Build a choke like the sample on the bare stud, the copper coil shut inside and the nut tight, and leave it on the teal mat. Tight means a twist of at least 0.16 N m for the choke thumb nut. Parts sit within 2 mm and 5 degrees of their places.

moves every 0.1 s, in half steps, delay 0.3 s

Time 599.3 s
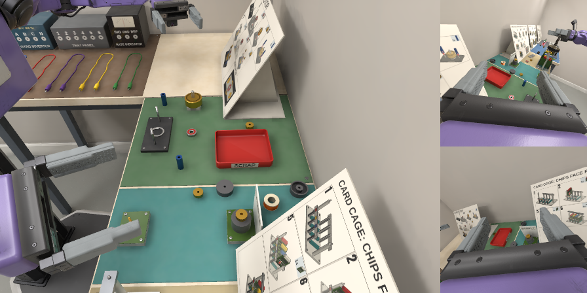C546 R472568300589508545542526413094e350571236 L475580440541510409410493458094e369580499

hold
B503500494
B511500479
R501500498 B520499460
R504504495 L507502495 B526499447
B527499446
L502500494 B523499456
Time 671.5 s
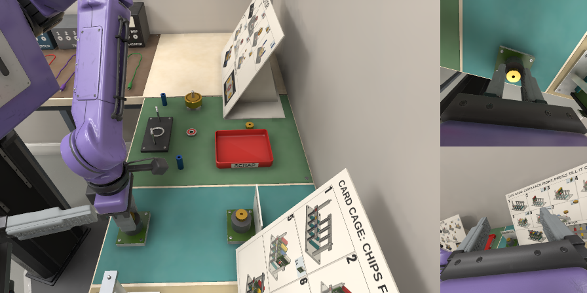C546 R471568277595508529526526407094e339571235 L452633326500600500533500406032e451525391

hold
L500500500
L500500500500496500481
hold
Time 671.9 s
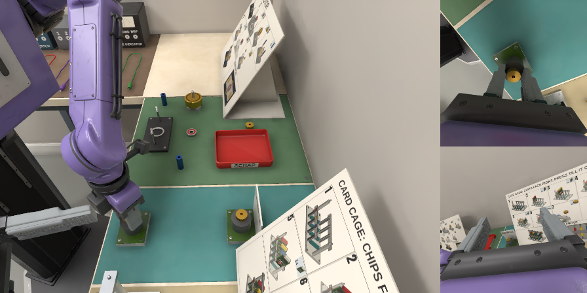C546 R470568277595508529526526407094e339571235 L452633326500600500582500442032e448523389

hold
hold
L500500500500508500500
L500500500500544500500
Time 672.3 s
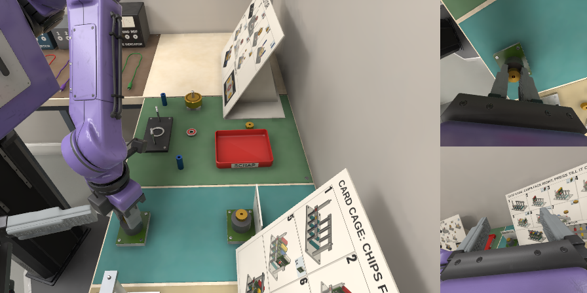C546 R471568277595508529526526407094e339571235 L452633326500600500583500444023e447523389

L500500500500586500500
L500500500500620500500
L500500500500634500500e518516513
L500500500500638500500
L500500500500638500500
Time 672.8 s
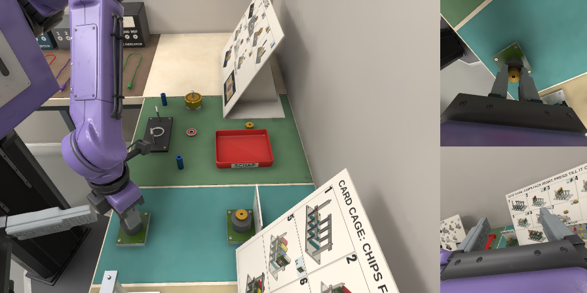C546 R471568277595508529526526407094e339571235 L452633326500600500564500423023e449524390

L500500500500638500500
L500500500500638500500e512514511
L500500500500638500500
L500500500500638500500
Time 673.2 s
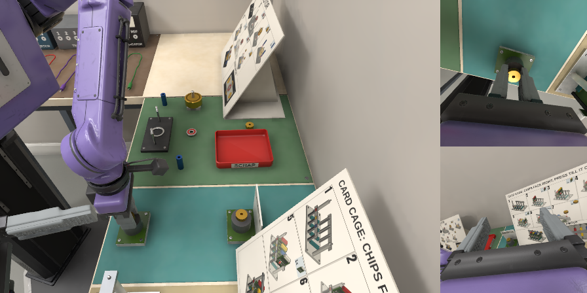C546 R471568277595508529526526407094e339571235 L452633326500600500492500400023e452527393

L500500500500638500500
L499500502500638500500e509510508
L499500502500638500500
L500500500502640501500
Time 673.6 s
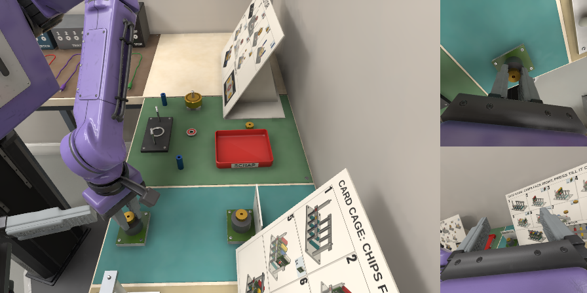C546 R471568277595508529526526407094e339571235 L452634326500600500424500435023e454530394

L500500500502640501500
L500500500502640501500e506508505
L500500500499638502500
L500500500499638502500
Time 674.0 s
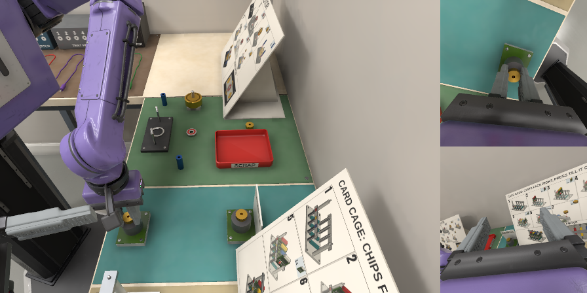C546 R471568277595508529526526407094e339571235 L452634326500600500400500507023e456531395

L502500501500638500500
L502500501500638500500
L502500501500632500500e502504501
L502500501500624500500
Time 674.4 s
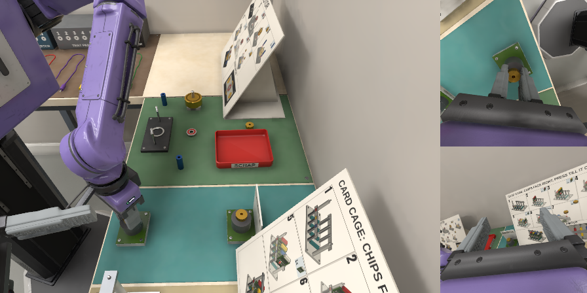C546 R470568277595508529526526407094e339571235 L451634326500600500434500576023e457533396

L500500500500614500500
L500500500500606500500
L500500500500592500500
L500500500500578500500
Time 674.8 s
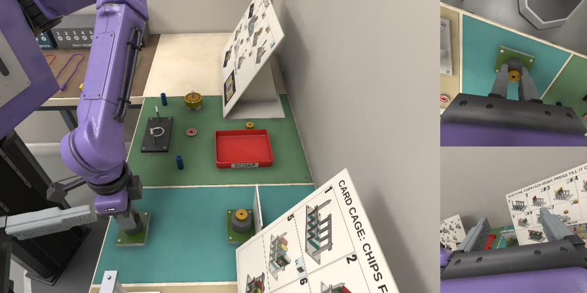C546 R470568277595508529526526407094e339571235 L451634326500600500502500600023e457534397

L500500500500552500500
hold
hold
L500500500500504500500
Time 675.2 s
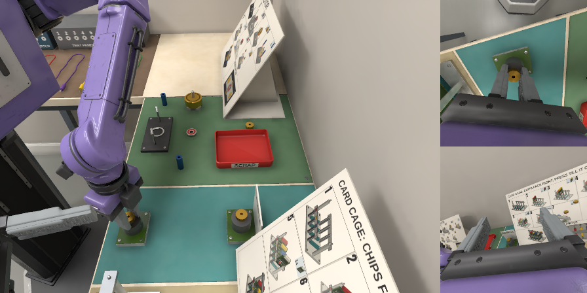C546 R471568277595508529526526407094e339571235 L451634326500600500550500586023e458534398

hold
hold
hold
L500500500500502500519
hold
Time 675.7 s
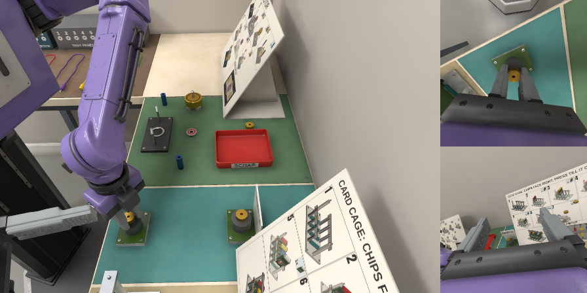C546 R471568277595508529526526407094e339571235 L452634326500600500557500582023e458535398

hold
hold
hold
hold
L500482500
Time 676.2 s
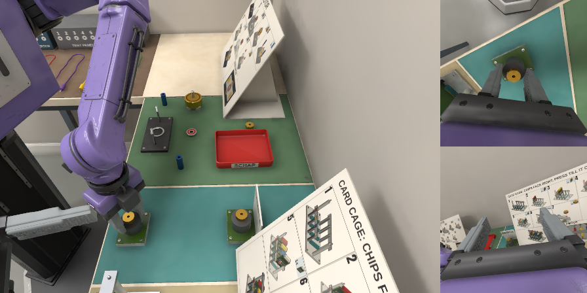C546 R471568277595508529526526407094e339571235 L452634326500600500557500582042e458535397

L500462500498500499500
L499430504488500492500
L495410509475500486500e487430563
L490402520463500478500e483420589
L482408530457500476500
L473422546456500475500
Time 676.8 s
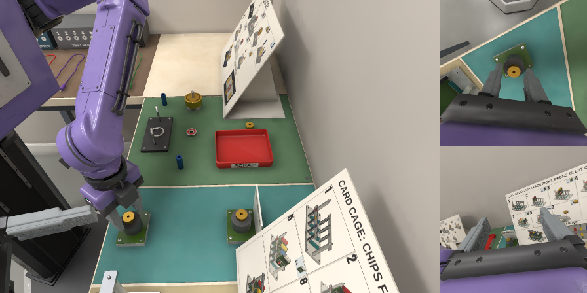C546 R471568277595508529526526407094e339571235 L452627326502600497557501582042e457529402

L467432553457500476500
L465448555465500480500
L468464549473500485500
L478480531
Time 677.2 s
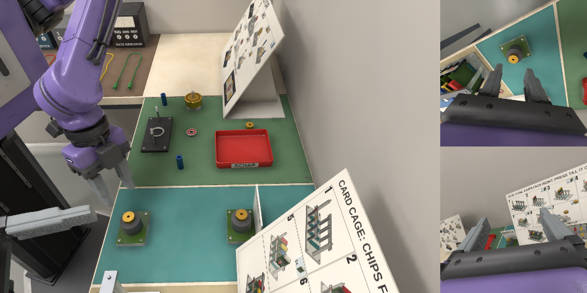C546 R471568277595508529526526407094e339571235 L449612332516595474558512580042e453517420

hold
L497498503498500499500
hold
hold
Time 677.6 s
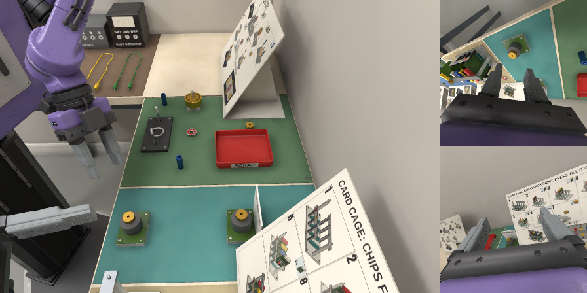C546 R470568277595508529526526407094e339571235 L444606339524588460560519578042e449513429

hold
hold
hold
hold
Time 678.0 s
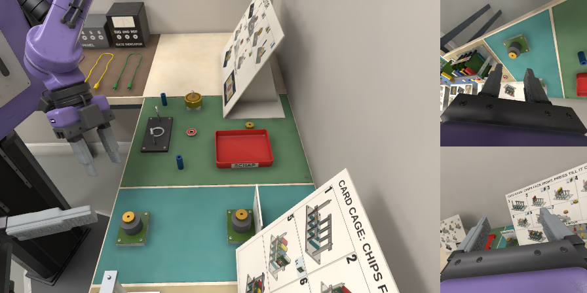C546 R471568277595508529526526407094e339571235 L444606339525588460560519578042e449513429

hold
hold
hold
hold
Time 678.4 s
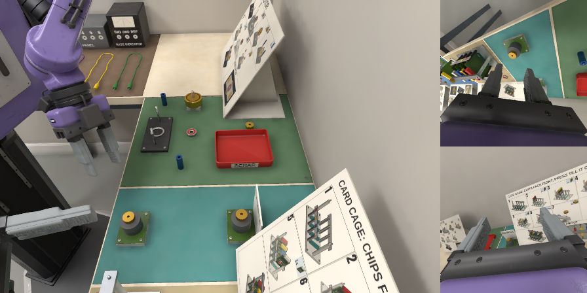C546 R471568277595508529526526407094e339571235 L444606339525588460560519578042e449513429

hold
hold
hold
hold
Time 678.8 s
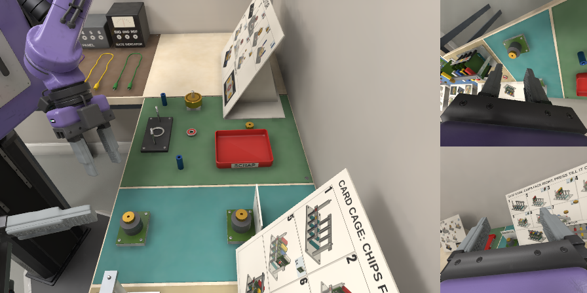C546 R471568277595508529526526407094e339571235 L444606339524588460560519578042e449513429

done
